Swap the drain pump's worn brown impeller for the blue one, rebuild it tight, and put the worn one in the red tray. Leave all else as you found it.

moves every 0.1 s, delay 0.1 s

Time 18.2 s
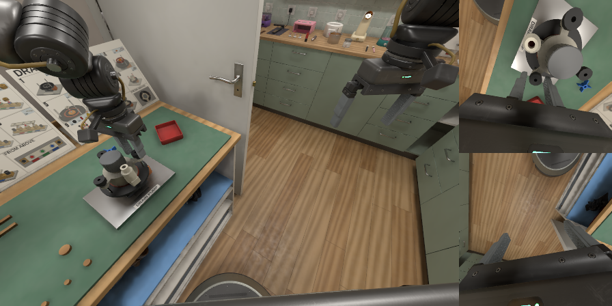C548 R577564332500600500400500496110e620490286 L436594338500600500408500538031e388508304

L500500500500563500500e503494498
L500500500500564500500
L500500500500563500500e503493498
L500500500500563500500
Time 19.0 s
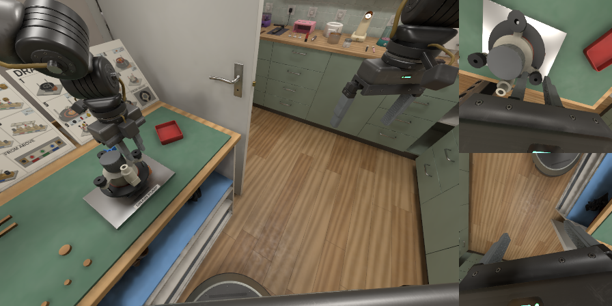C548 R577564332500600500400500496110e620490286 L436595338500600500556500583031e390504303

L500499500500563500500
L500500500500563500500e499502501
L500500500500563500500
L500500500500563500500
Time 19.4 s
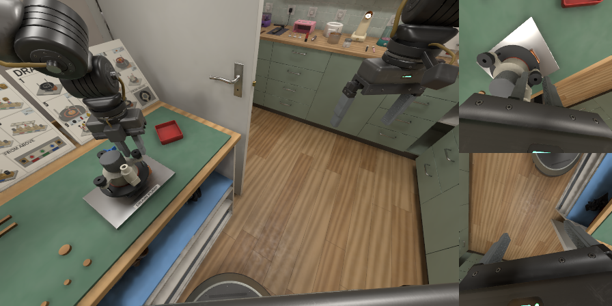C548 R577564332500600500400500496110e620490286 L436595338500600500600500508031e391503302

L500500500500563500500
L500500500500563500500
L500500500500564500500e498503501
L500500500500563500500
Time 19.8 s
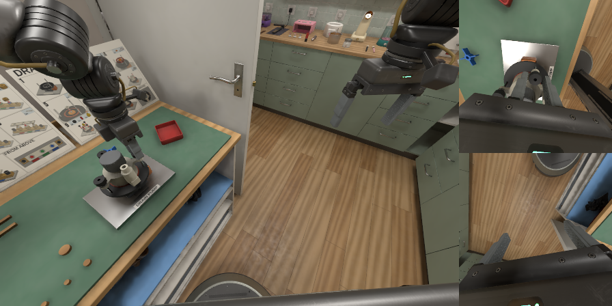C548 R577564332500600500400500496110e620490286 L436595338500600500568500427031e391502302

L500500500500563500500
L500500500500563500500e503494498
L500500499499564500500e501499500
L500500499499563500500
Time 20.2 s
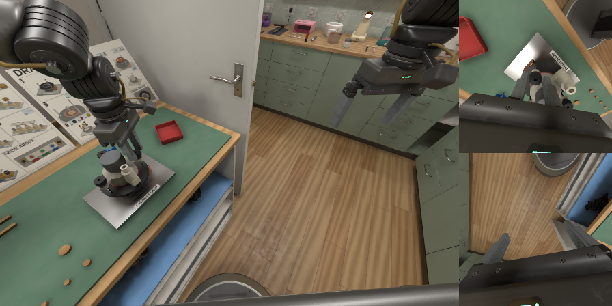C548 R577564332500600500400500496110e620490286 L436595338500600500485500401031e391502302

L500500500500558500500
L499500501500538500500
L499500500500516500500
hold
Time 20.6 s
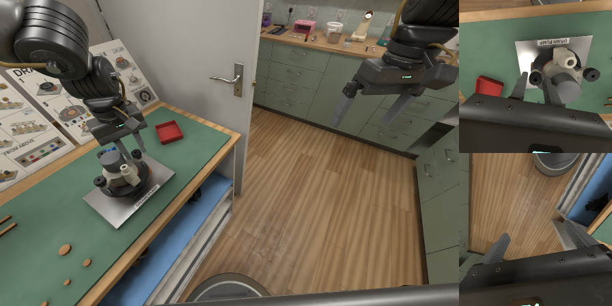C548 R577564332500600500400500496110e620490286 L436595338500600500421500439031e391502302

hold
L500500500500497500488
L500500500500492500500
L500500500500472500500
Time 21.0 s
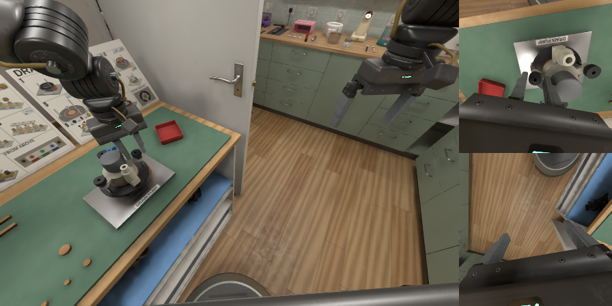C548 R577564332500600500400500496110e620490286 L436595338500600500420500441031e391502302

L500499500500451500500
L500499500500439500500
L500499500500436500494
L500499499500436500500e498505502
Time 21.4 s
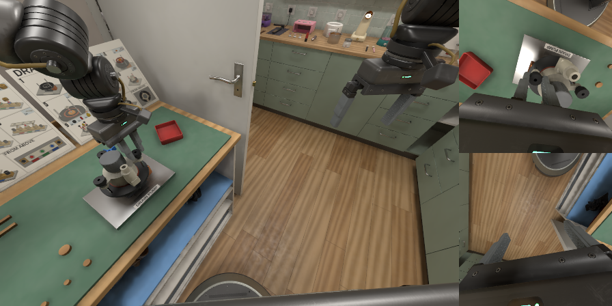C548 R577564332500600500400500496110e620490286 L436595338500600500465500406025e390504303

L500499499500436500500
L500499499500437500500
L500499499500437500500e499503501
L500499499500437500500
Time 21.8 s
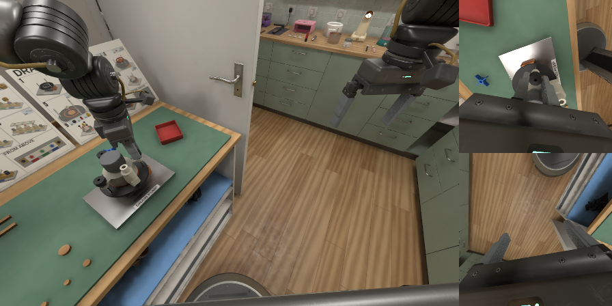C548 R577564332500600500400500496110e620490286 L436595338500600500552500415025e388507303

L500499499500437500500
L500499499500436500500
L500499499500437500500e502497499
L500499499500437500500e504492497
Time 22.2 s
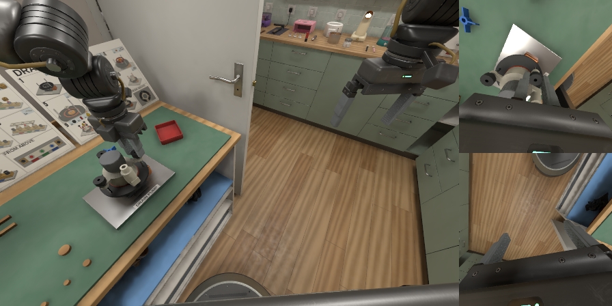C548 R577564332500600500400500496110e620490286 L436595338500600500599500488025e387509304

L500499499500438500500
L500499499500437500500
L500499499500436500500e499503502
L500499499500437500500
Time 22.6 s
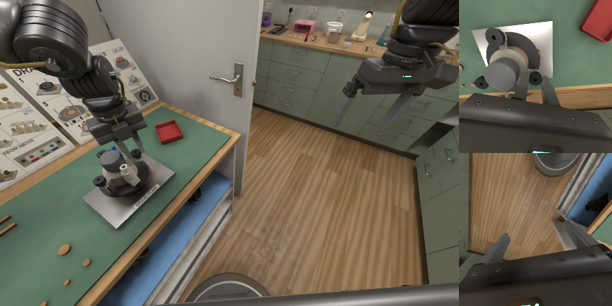C548 R577564332500600500400500496110e620490286 L436594338500600500571500570025e388508304

L500499499500437500500e503494498
L500499499500437500500
L500499499500437500500e501498499
L500499499500437500500
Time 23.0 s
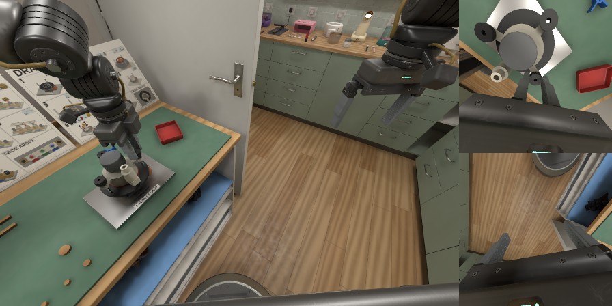C548 R577564332500600500400500496110e620490286 L436595338500600500490500599025e388507304

L500499499500436500500
L500499499500436500500e501497499
L500499500500441500500e504492497
L500499500500462500500
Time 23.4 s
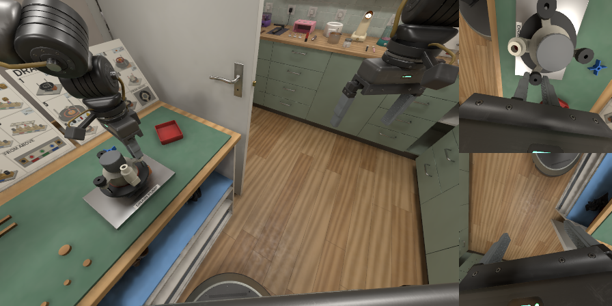C548 R577564332500600500400500496110e620490286 L436595338500600500416500554025e388508304

L500499500500484500500
hold
hold
hold
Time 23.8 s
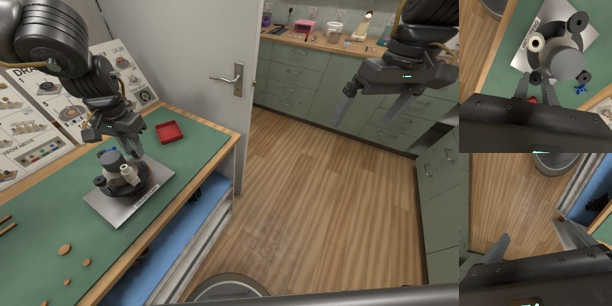C548 R577564332500600500400500496110e620490286 L436594338500600500403500522025e388507304

L500499500500502500510
L500499500500508500506
L500499500500528500500
L500500499500549500500e502494498
L500500499500561500500
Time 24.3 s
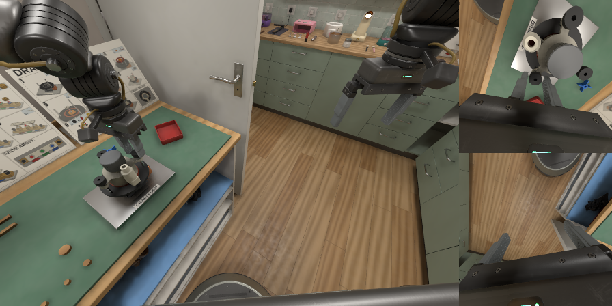C548 R577564332500600500400500496110e620490286 L436594339500600500408500538031e388507304

L500500500500563500500
L500500500500563500500e503495498
L500500500500563500500
L500500500500563500500
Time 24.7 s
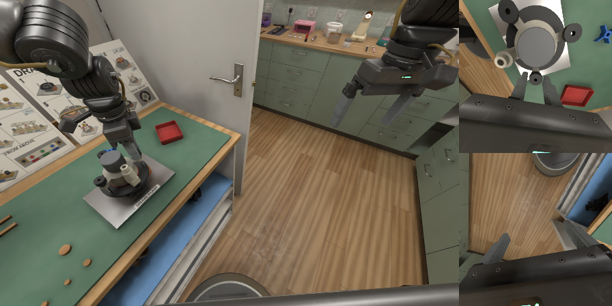C548 R577564332500600500400500496110e620490286 L436595338500600500470500595031e389505303

L500500500500563500500e504494498
L500500500500564500500
L500500499500563500500
L500500500500563500500e499501500
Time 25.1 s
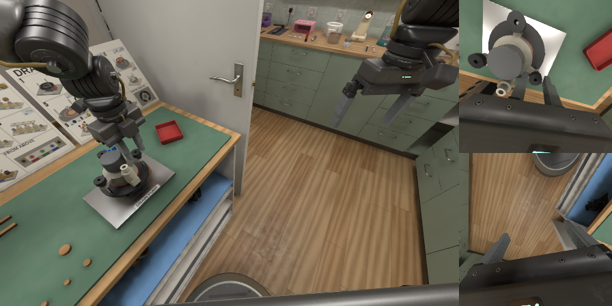C548 R577564332500600500400500496110e620490286 L436595338500600500556500583031e391502302

L500500500500563500500
L500500500500564500500
L500499500500563500500
L500499500500563500500
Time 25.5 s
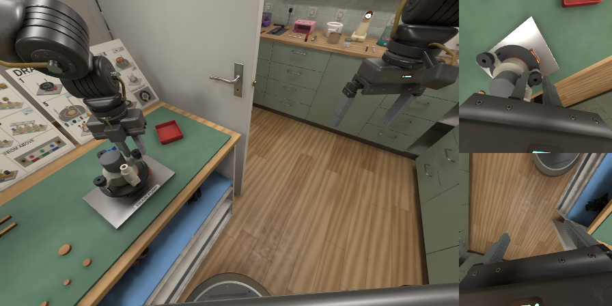C548 R577564332500600500400500496110e620490286 L436595338500600500600500507031e391502302

L500500500500563500500e497504501
L500500500500563500500
L499500500500563499500
L500500500500563500500
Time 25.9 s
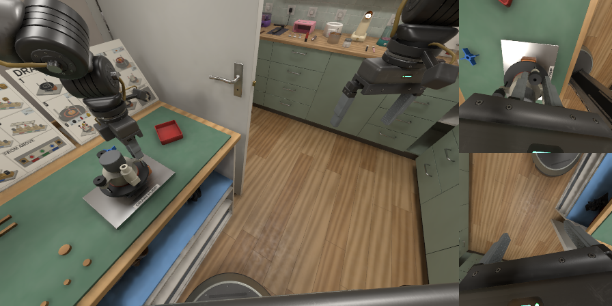C548 R577564332500600500400500496110e620490286 L436594338499600500568500427031e390503302

L500500499500563500500
L500500500500563500500e499501501
L500500500500563500500
L500500500500563500500
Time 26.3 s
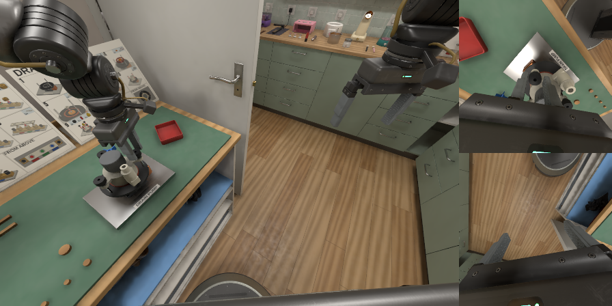C548 R577564332500600500400500496110e620490286 L436595338500600500485500401031e390502302

L500500500500560500500
L500500500500538500500
L500500500500516500500
hold
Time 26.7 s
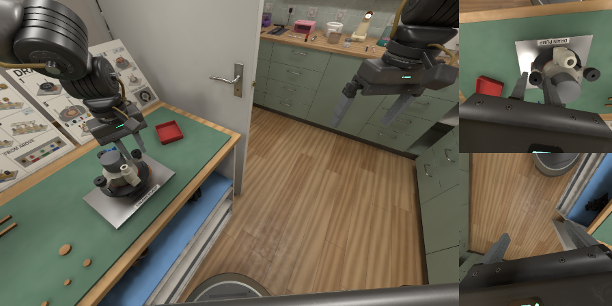C548 R577564332500600500400500496110e620490286 L436595338500600500420500439031e391502302

hold
L500500500500497500488
L500500499500492500500
L500499499500472500500
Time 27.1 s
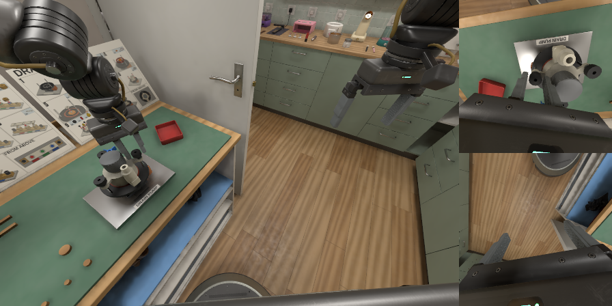C548 R577564332500600500400500496110e620490286 L436595339500600500420500441030e391502302

L500499499499451500500e500502501
L500499499500439500500
L500499499500437500500
L500499500500436500500
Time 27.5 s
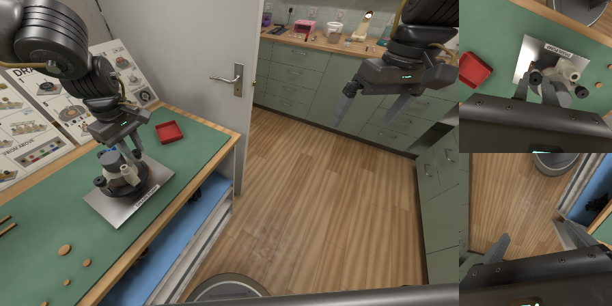C548 R577564332500600500400500496110e620490286 L436595338500600500465500406025e390503302

L500499499500437500500e498504502
L500499499500437500500
L500499500500437500500
L500499500500436500500e498504501
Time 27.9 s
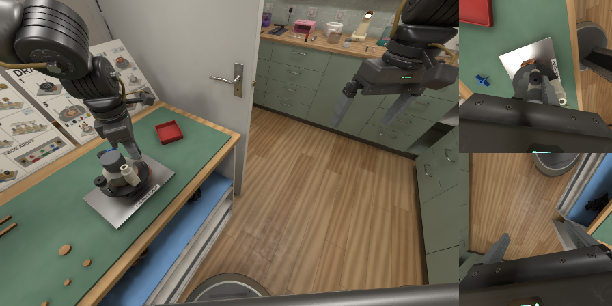C548 R577564332500600500400500496110e620490286 L436595338500600500552500414025e389506303

L500499499500436500500
L500499499500436500500
L500499500500437500500e498504502
L500499500500437500500
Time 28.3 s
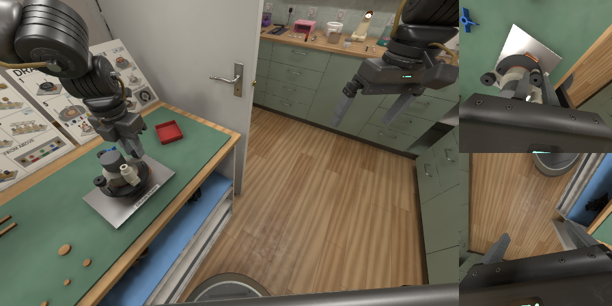C548 R577564332500600500400500496110e620490286 L436595338500600500599500488025e388508304

L500499500500437500500e503495498
L500499500500437500500
L500499499500437500500e501498499
L500499499500436500500
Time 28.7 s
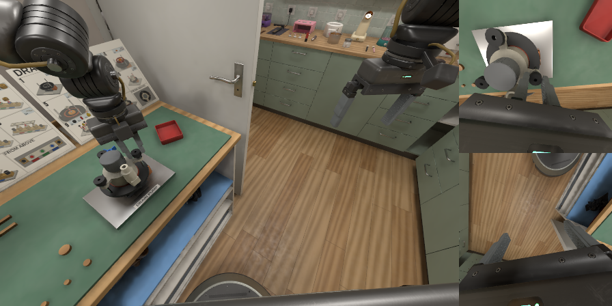C548 R577564332500600500400500496110e620490286 L436594339500600500572500569025e388507304

L500499499500437500500
L500499499500437500500e501499500
L500499500500436501500e504492498
L500499499500437501500
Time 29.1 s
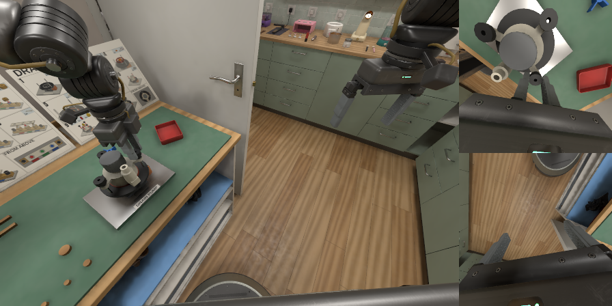C548 R577564332500600500400500496110e620490286 L436595338500600500490500599025e387508304

L500499499500437500500e500501500
L500499499500437500500
L500499499500440500500
L500499499500461500500
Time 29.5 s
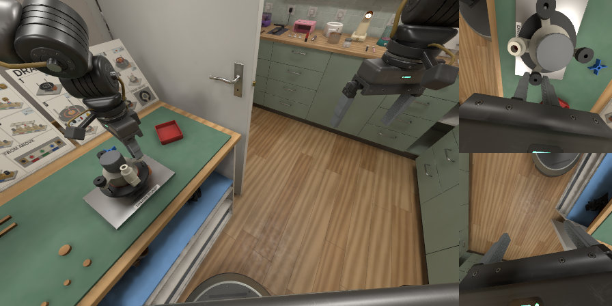C548 R577564332500600500400500496110e620490286 L436595338500600500416500555025e388508304

L500500499500484500500
hold
hold
L500500499500502500510
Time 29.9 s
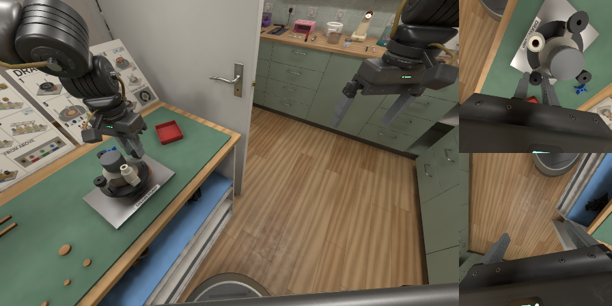C548 R577564332500600500400500496110e620490286 L436595338500600500402500522025e387509305

L500500499500508500506
L500500499500528500500e503495498
L500499500500549500500
L500499500500561500500
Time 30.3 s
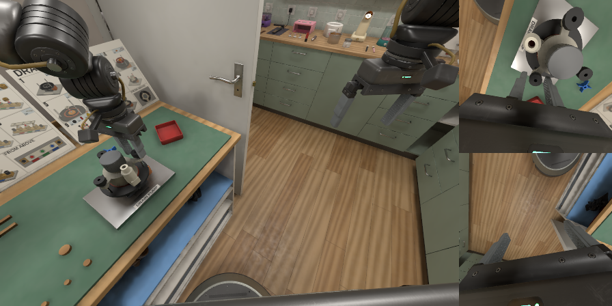C548 R577564332500600500400500496110e620490286 L436595338500600500407500538031e387509304

L500500500500563500500e503494498
L500500500500563500500
L500500500500564500500
L500500500500563500500e503494498
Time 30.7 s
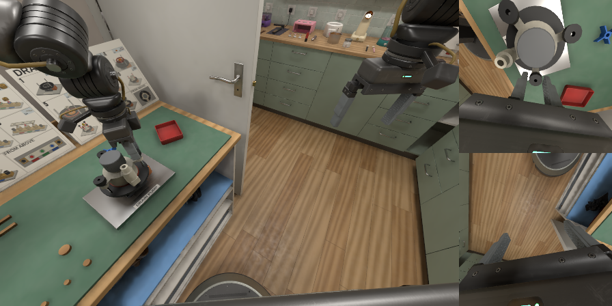C548 R577564332500600500400500496110e620490286 L436594338500600500470500595031e388506303

L500500500500564500500
L500500500500564500500
L500500500500563500500e503494498
L500499500500563500500
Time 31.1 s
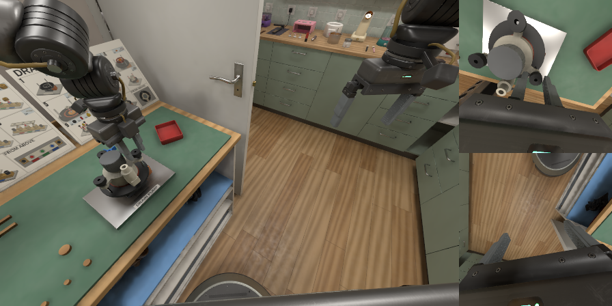C548 R577564332500600500400500496110e620490286 L436595338500600500556500583031e389505303

L500499500500563500500
L500500500500563500500e503495497
L500500500500563500500
L500500500500563500500e498502501
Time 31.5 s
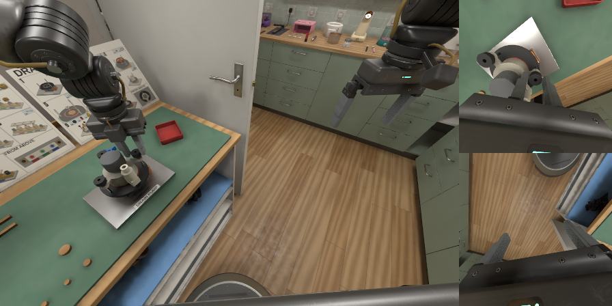C548 R577564332500600500400500496110e620490286 L436595338500600500600500508031e391502302

L500500500500563500500
L499501500500564500500
L500500500500564500500
L501499500499563500500
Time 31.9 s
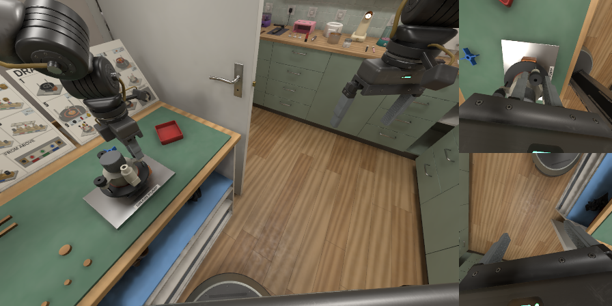C548 R577564332500600500400500496110e620490286 L436595338500600500568500427031e391503302

L500499500499563500500e499502500
L500500500500563500500
L499501500500564499500
L500500500500564500500
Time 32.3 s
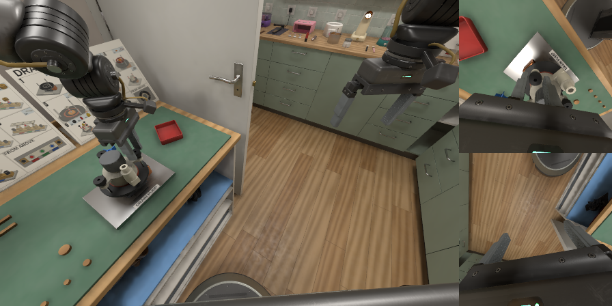C548 R577564332500600500400500496110e620490286 L436594338500600500485500401031e390503302

L500500499500558500500
L501499499500538500500e503494498
L500500500
hold
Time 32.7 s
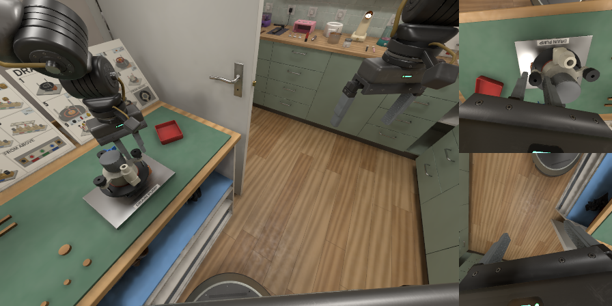C548 R577564332500600500400500496110e620490286 L436595338500600500420500439031e391501302

hold
hold
L500500500500498500488
L500499500500492500500
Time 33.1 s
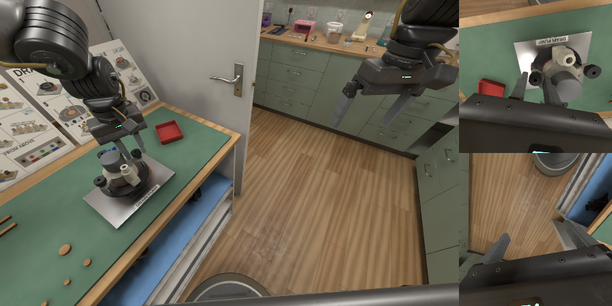C548 R577564332500600500400500496110e620490286 L436595338500600500419500441031e392501301

L500499500500472500500
L500499500500451500500
L500499500500440500500e498504502
L500499500500437500494
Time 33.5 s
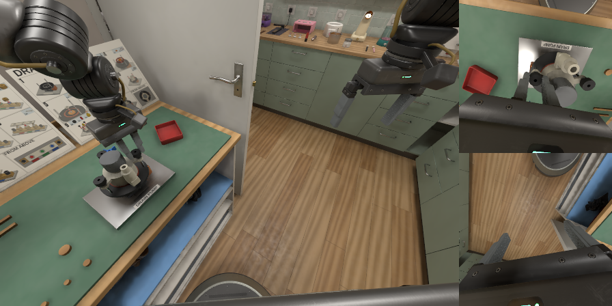C548 R577564332500600500400500496110e620490286 L436595338500600500446500416025e391502302

L500499500500436500500
L500499500500436500500e498505501
L500499499500437500500
L500499499500437500500
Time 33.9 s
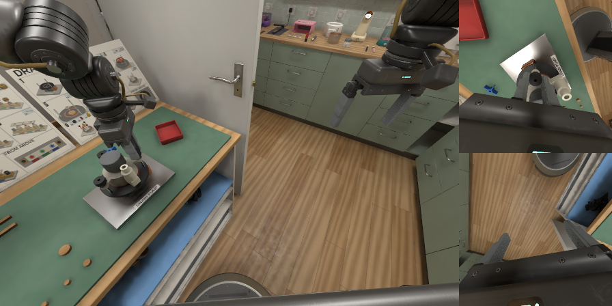C548 R577564332500600500400500496110e620490286 L436595338500600500532500405025e390504303

L500499499500437500500e498504502
L500499499500437500500
L500499499500437500500
L500499499500437500500e499504502
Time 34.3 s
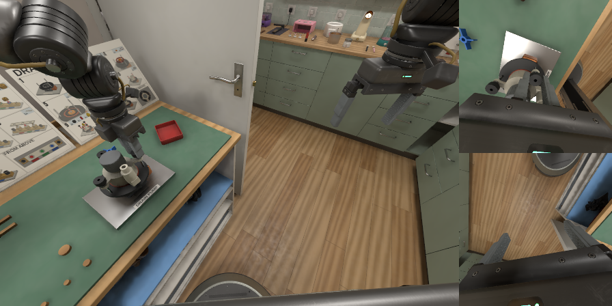C548 R577564332500600500400500496110e620490286 L436595338500600500594500466025e388506303

L500499499500436500500
L500499499500436500500
L500499499500437500500e502497499
L500499499500437500500e504492497
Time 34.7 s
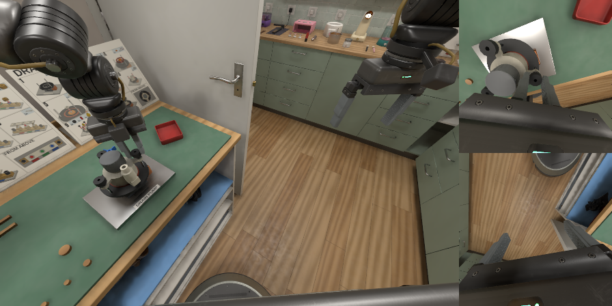C548 R577564332500600500400500496110e620490286 L436595338500600500585500552025e387509304

L500499499500436500500
L500499499500436500500
L500499499500437500500e499503502
L500500500500437500500e501500501
